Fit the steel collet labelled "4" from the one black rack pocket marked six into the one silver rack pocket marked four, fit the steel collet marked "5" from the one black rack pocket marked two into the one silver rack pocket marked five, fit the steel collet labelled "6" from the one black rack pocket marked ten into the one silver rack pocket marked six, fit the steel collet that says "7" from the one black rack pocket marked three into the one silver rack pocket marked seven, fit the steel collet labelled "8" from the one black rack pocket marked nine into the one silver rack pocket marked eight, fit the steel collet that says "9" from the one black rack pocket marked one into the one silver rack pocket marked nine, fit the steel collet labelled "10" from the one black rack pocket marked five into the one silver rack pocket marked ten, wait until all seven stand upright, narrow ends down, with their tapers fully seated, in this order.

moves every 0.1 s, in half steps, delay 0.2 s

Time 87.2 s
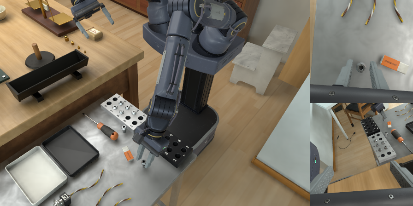C547 R447635477557556440420522444110e462550547 L491692356475593474429500571032e525585427

hold
L501498502500500500482
hold
hold
hold
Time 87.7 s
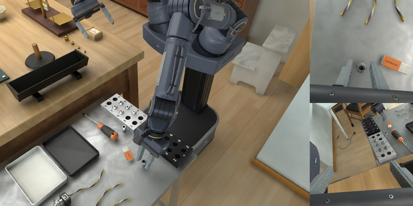C547 R448635477557556440420522444110e462550547 L491693356475593474429500571032e525586427

hold
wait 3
L503486501
L503470501
L500444504500504500500
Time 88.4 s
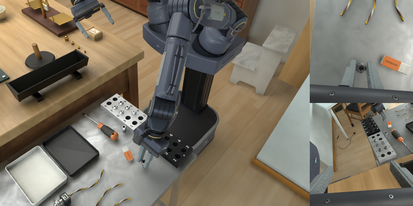C547 R448635477557556440420522444110e462550547 L491693356475593474429500571020e525586427

L494430515500508500500
L476444545500514500500
L461470576500518500500
L455488593500520500500
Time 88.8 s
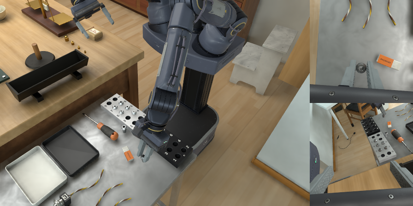C547 R448635477557556440420522444110e462550547 L491682357474593475431500573020e526579430

L454494595500520500500
L450498597502520499500
L453498594502520499500
L452500596500520500500
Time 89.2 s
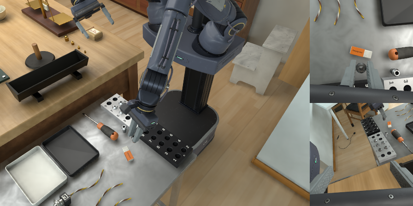C547 R448635477557556440420522444110e462550547 L481678375470593479443500582020e525571440

L453498594501520502500
L452498596501520502500
L454498595500520500500
L454500595500520500500
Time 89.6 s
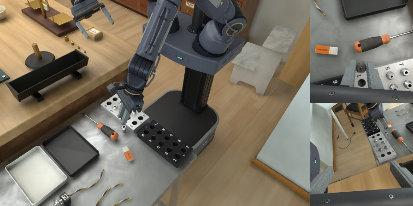C547 R447635477557556440420522444110e462550547 L470678395468593484456500590020e522568450

L454500591500520500500
L458504586500518500500
L464508576501516502500
L476516552501512502500
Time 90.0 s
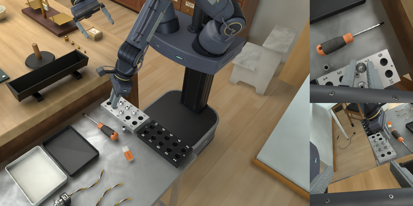C547 R447635477557556440420522444110e462550547 L460679416466593489470500595020e519567460

L492518523
L499512507
hold
L502498499
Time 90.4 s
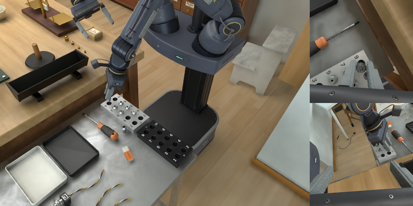C547 R447635477557556440420522444110e462550547 L454682427465593492478500597020e516568465

hold
L502500499
L502506499
L499514498
L499524498
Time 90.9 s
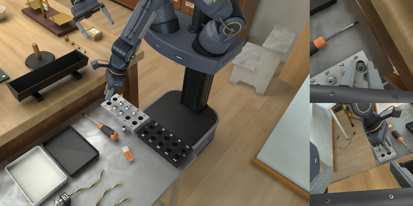C547 R447635477557556440420522444110e462550547 L454683427465593492478500597020e515569464

L502528499
L503526501500502500500
L503522501
L502514499
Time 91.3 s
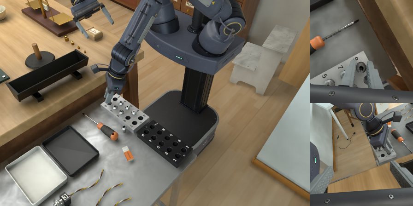C547 R447635477557556440420522444110e462550547 L453687427465593492478500597020e514572462

L503508501500500500514
L502502499500500500507
L502500499
hold
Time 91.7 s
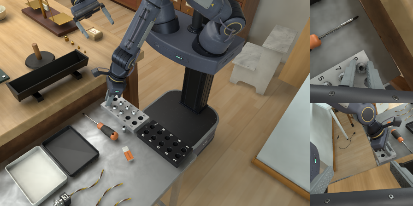C547 R447635477557556440420522444110e462550547 L453691427465593492478500598020e512574461

hold
hold
hold
hold
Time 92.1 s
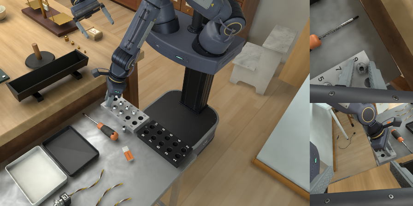C547 R447635477557556440420522444110e462550547 L453691427465593492478500598027e512575461

hold
hold
hold
L504498500
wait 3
L503488501
L504472498500498500500
L510454485500490500500
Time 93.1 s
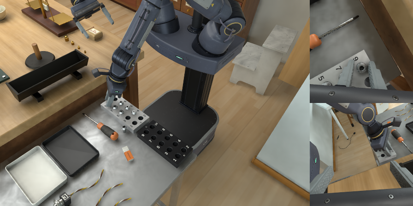C547 R447635477557556440420522444110e462550547 L453691427465593492478500598027e512574461

L520442466500482500505
L536456440500478500500
L547478418500474500500
L551494409502472499500
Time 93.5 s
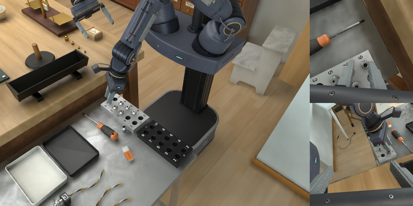C547 R447635477557556440420522444110e462550547 L455683424466593490472500596027e515569464

L552498406502470499500
L548504413499472498500
L544510426499476498500
L528518455500484500500
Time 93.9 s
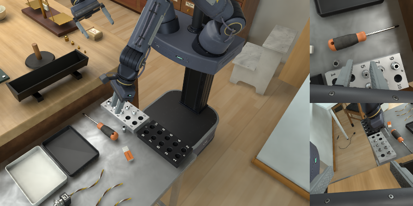C547 R447635477557556440420522444110e462550547 L465680405469594484453499588032e518569458

L514520479500490500500
L504512495
hold
hold
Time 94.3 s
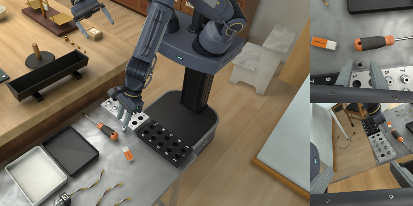C547 R447635477557556440420522444110e462550547 L471684394472594480441500581032e517572452

L503510501
L503522501
L502532499
L500532500
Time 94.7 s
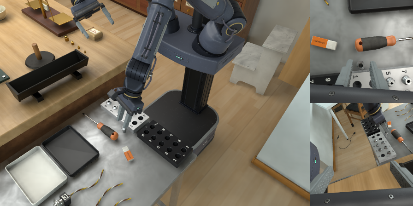C547 R447635477557556440420522444110e462550547 L472685394472594480441500581032e516573452

L503524501
L503512501
L501504502
hold
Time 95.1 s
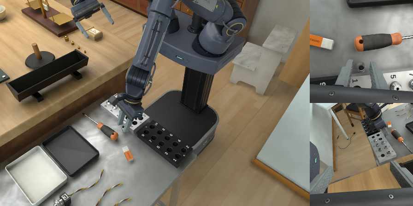C547 R447635477557556440420522444110e462550547 L472692394472594480441500581032e515577449

hold
L503498501500500500482
hold
hold
hold
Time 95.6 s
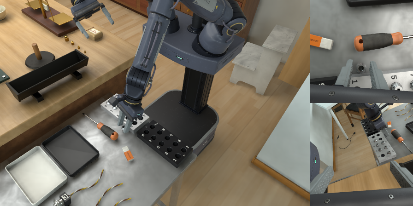C547 R447635477557556440420522444110e462550547 L472693394472594480441500581032e515577449

hold
hold
L502488499
L502474499
L501450502498502501500
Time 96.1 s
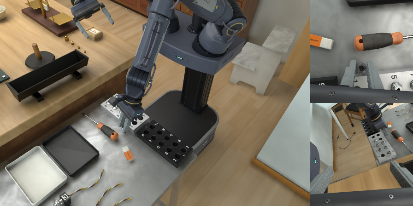C547 R447635477557556440420522444110e462550547 L472692394472594480441500581020e515577449

L500436509498506501500
L492444541500512500500
L482464571502518499500
L473484589500520500500
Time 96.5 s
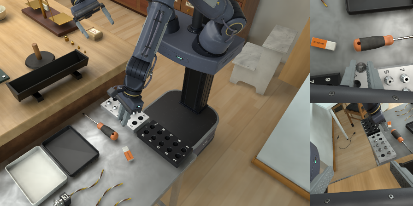C547 R447635477557556440420522444110e462550547 L471682395471594480444500583020e517572453

L472494595500522500500
L473498597500522500500
L474500594500522500500
L476506586500520500500
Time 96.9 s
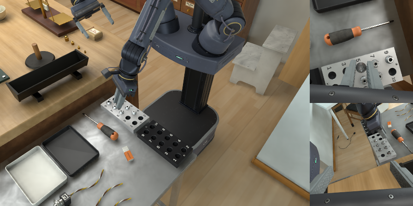C547 R447635477557556440420522444110e462550547 L465679415469594485457500591020e519566462

L481512574500516500500
L489516547503510501500
L495518521501506502500
hold
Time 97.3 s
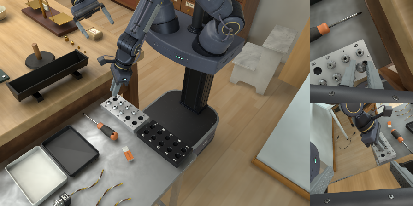C547 R447635477557556440420522444110e462550547 L460681432467594489470501595020e518565471

L503502501
hold
hold
L504506500
L504516500
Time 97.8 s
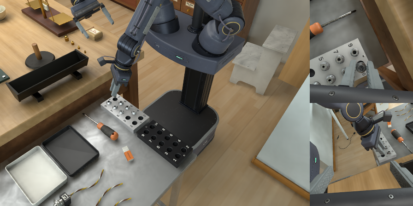C547 R447635477557556440420522444110e462550547 L459683433466594490472500596020e517566470

L503524501
L500528500
L502528499500500500500
L504522500
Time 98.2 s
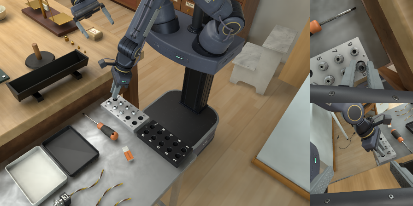C547 R447635477557556440420522444110e462550547 L459686433467594490472500596020e516568468

L503512501
L503508501500500500515
L503504501500500500507
hold
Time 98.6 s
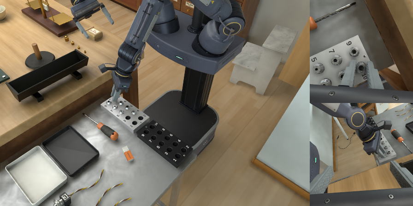C547 R447635477557556440420522444110e462550547 L459691433467594490472500596020e514571466

hold
hold
L502498499
hold
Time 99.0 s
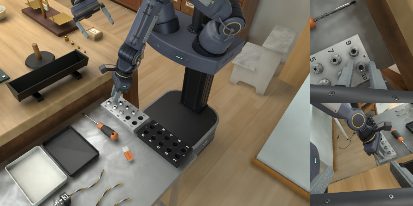C547 R447635477557556440420522444110e462550547 L459692433467594490472500596027e513571466

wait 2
L503484501
L503466501
L503436501
L507414501500500500540
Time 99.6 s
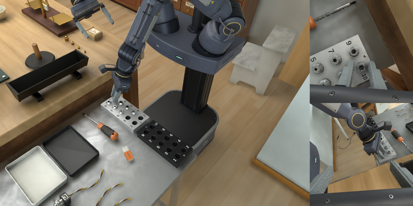C547 R447635477557556440420522444110e462550547 L459691433467594490472500596027e514570466

L519406506500500500540
L528412510500500500540
L528436510500500500540
L522462506500500500540
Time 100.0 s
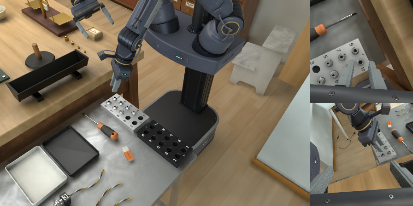C547 R447635477557556440420522444110e462550547 L461674434467594490472500596027e521561474

L513482502500500500526
L505494502
hold
hold
